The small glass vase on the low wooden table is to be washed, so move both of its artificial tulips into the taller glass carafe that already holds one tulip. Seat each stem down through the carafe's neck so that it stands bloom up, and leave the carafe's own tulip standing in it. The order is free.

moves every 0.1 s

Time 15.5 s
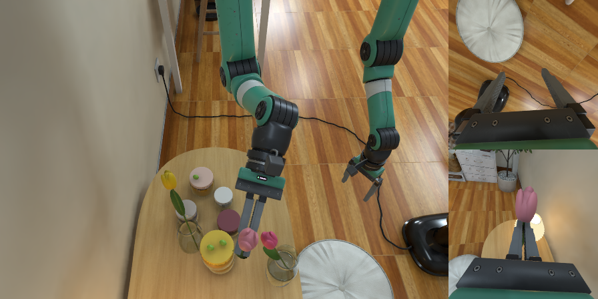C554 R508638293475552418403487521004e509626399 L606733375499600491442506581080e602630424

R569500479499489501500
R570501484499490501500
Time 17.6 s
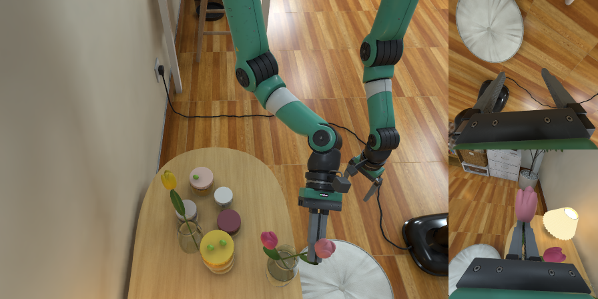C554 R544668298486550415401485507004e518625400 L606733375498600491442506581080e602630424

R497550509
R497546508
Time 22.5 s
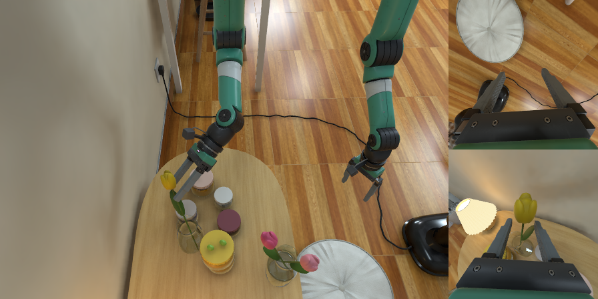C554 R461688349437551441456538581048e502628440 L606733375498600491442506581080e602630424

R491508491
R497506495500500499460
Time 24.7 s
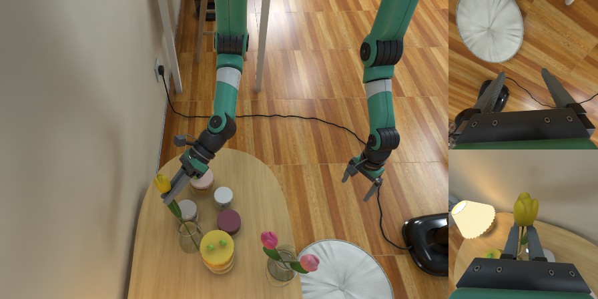C554 R456689346437551441456538581015e504629435 L606733375498600491442506581080e602630424

hold
R500500500500500500491
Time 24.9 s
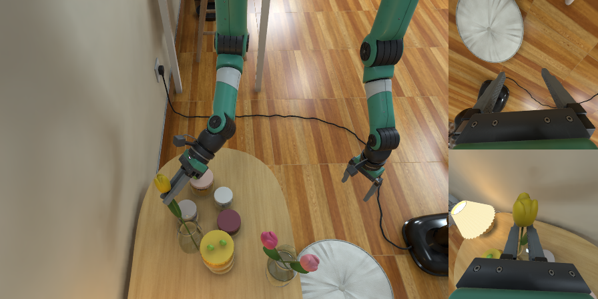C554 R456690346437551441456538581015e504629435 L606733375498600491442506581080e602630424

hold
hold
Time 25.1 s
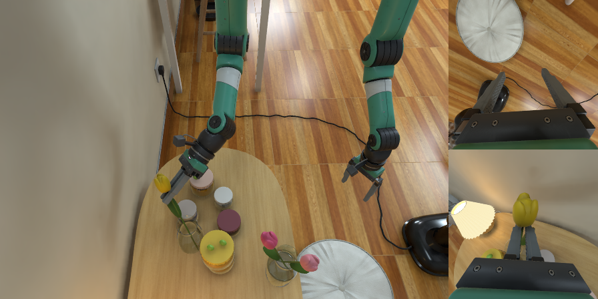C554 R456689346437551441456538581005e504629435 L606733375498600491442506581080e602630424

hold
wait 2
R497489503
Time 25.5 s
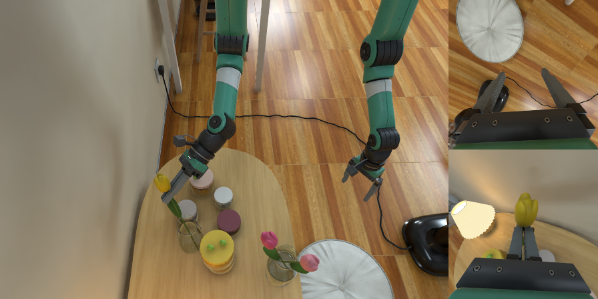C554 R456689346437551441456538581004e504629435 L606733375498600491442506581080e602630424

R494477507
R491465511
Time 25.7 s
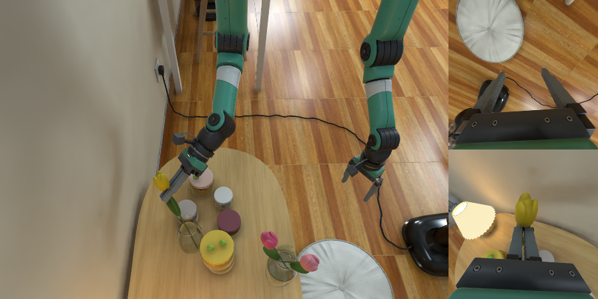C554 R456687347437551441456538581004e505629437 L606733375498600491442506581080e602630424

R489457513
R487449515
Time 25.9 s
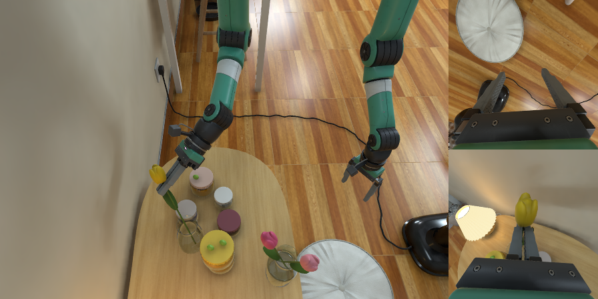C554 R454682348437552442456538581004e506628440 L606733375498600491442506581080e602630424

R485443517
R483439519
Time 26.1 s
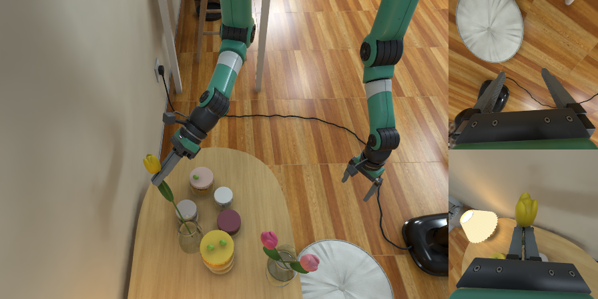C554 R452671351438552442456538581004e509626444 L606733375498600491442506581080e602630424

R483437519499500501500
R490437511499499502500
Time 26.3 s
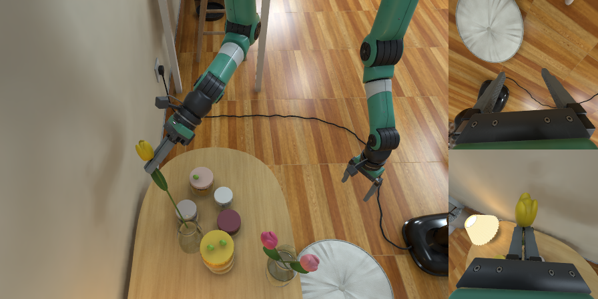C554 R449661355438552442456538581004e513625446 L606733375498600491442506581080e602630424

R501441499500497503500
R519451481502492505500
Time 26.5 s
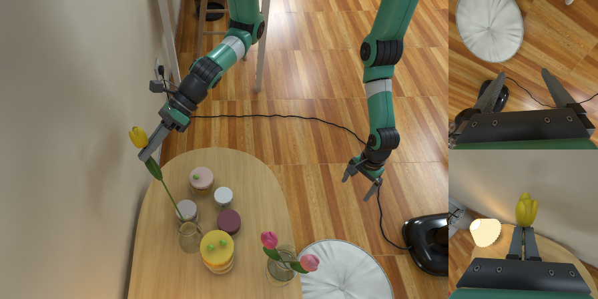C554 R448651356438551441455538581004e514625446 L606733375498600491442506581080e602630424

R535463467503487508500
R548473459504483510500
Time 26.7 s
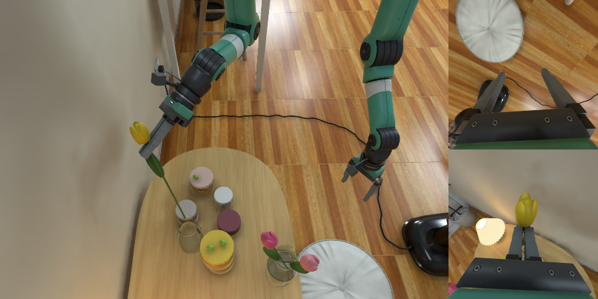C554 R453644351440550438448535578004e510626445 L606733375498600491442506581080e602630424

R555480459505481511500
R559484461505480512500
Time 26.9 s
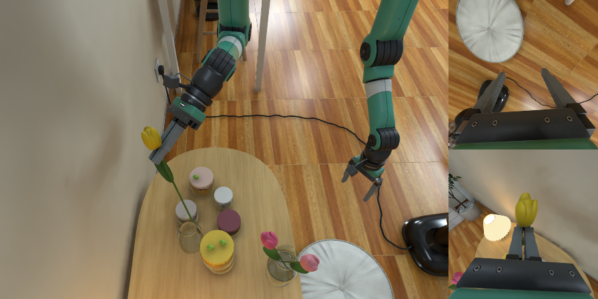C554 R462641344443548433439529573004e505627443 L606733375498600491442506581080e602630424

R562487463505479512500
R564489466505479512500
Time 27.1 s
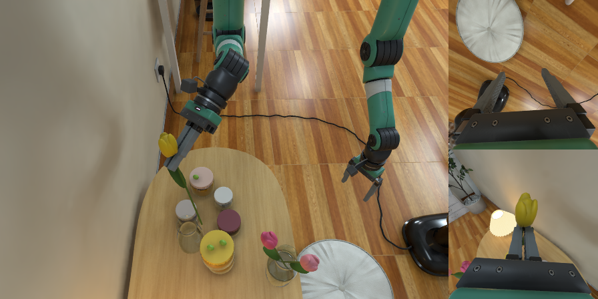C554 R471638338448546428429522567004e501628440 L606733375498600491442506581080e602630424

R567491469506479512500
R569493471506479511500
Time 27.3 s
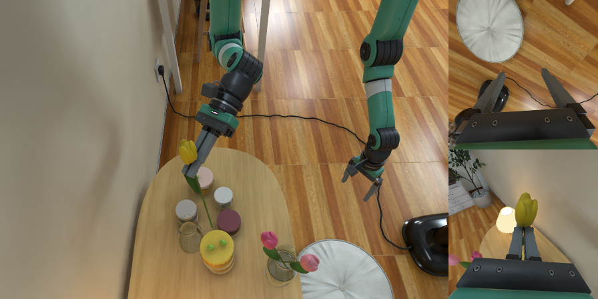C554 R482636333453545424420515558004e499629435 L606733375499600491442506581080e602630424

R570495474506479511500
R571497476505479511500
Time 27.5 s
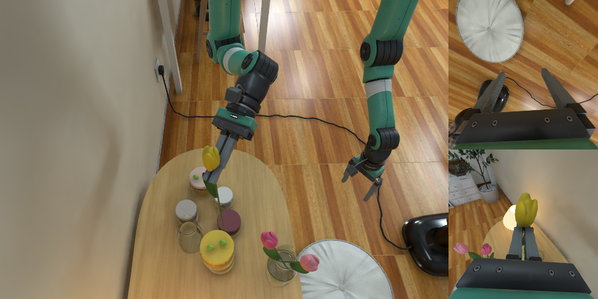C554 R493635328459545421413508549004e499629430 L606733375499600491442506581080e602630424

R571498479505480511500
R572499480505480511500
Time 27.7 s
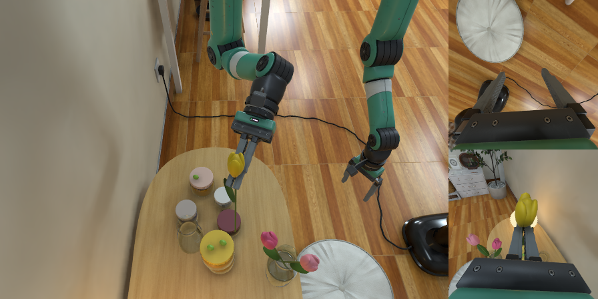C554 R505635325465545417408501539004e501630425 L606733375499600491442506581080e602630424

R572500482505481510500
R573502482505481510500
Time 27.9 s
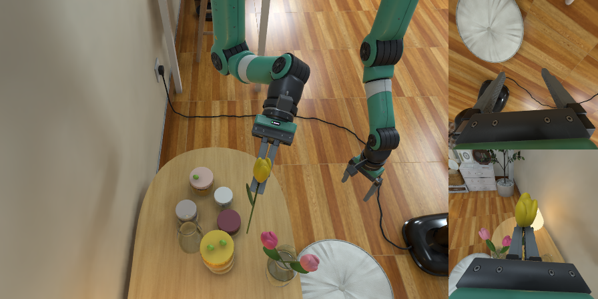C554 R516635322471545415404494529004e504630420 L606733375499600491442506581080e602630424

R572504483505482509500
R571505481505483509500
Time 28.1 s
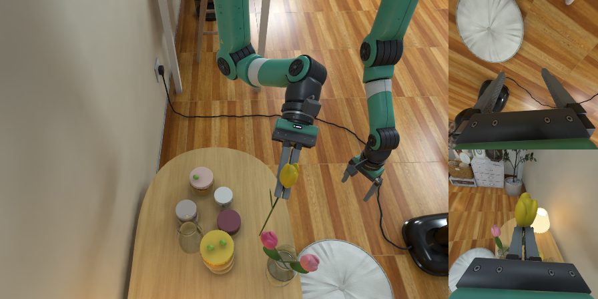C554 R528635319477546414403488519004e508629415 L606733375499600491442506581080e602630424

R568506479504485508500
R558506476503488506500
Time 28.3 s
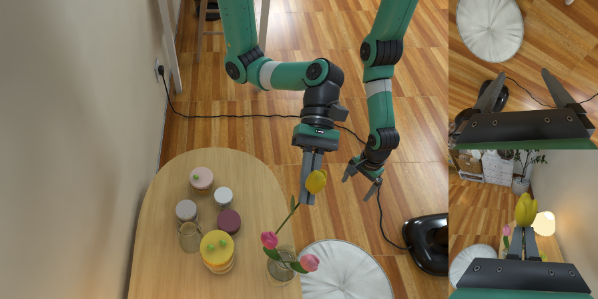C554 R540636316483547414402483510004e513628411 L606733375499600491442506581080e602630424

R544506475502492504500
R526505481502495502500
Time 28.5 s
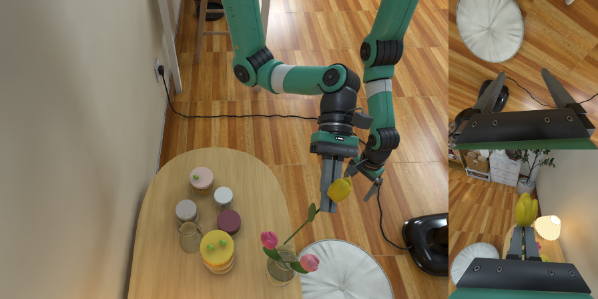C554 R548637312486548413402480505004e518627406 L606733375499600491442506581080e602630424

hold
hold
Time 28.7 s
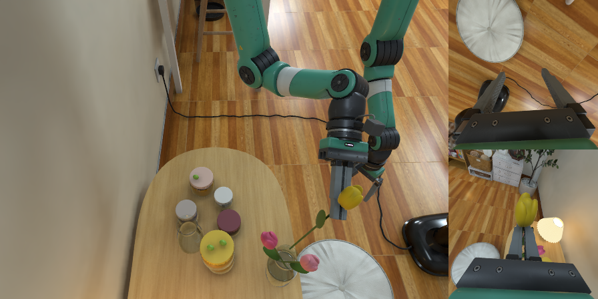C554 R551637309487548414402479503004e520626404 L606733375499600491442506581080e602630424

hold
hold
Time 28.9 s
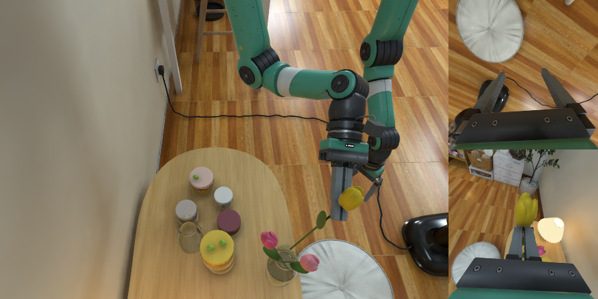C554 R551638309487549414402479502004e520626404 L606733375498600491442506581080e602630424

hold
R498511497
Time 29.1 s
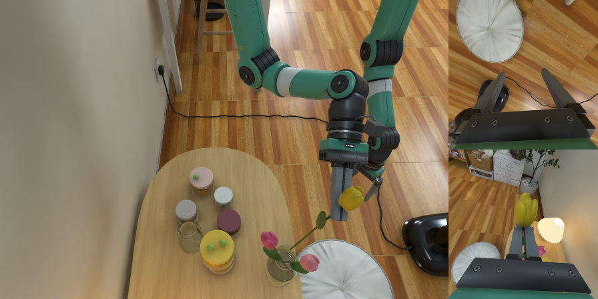C554 R551638309487549414402479502004e520626404 L606733375498600491442506581080e602630424

R495522495501500500500
R493534496
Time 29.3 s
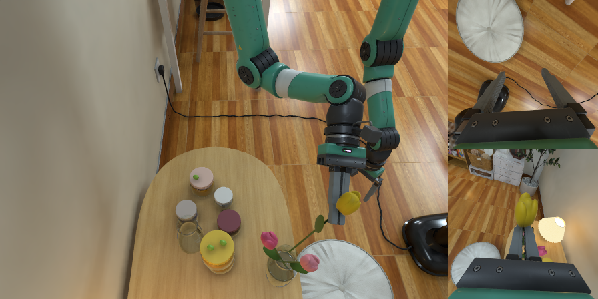C554 R550642308487549414402479502004e520626404 L606733375498600491442506581080e602630424

R492541498
R492547500501499500500
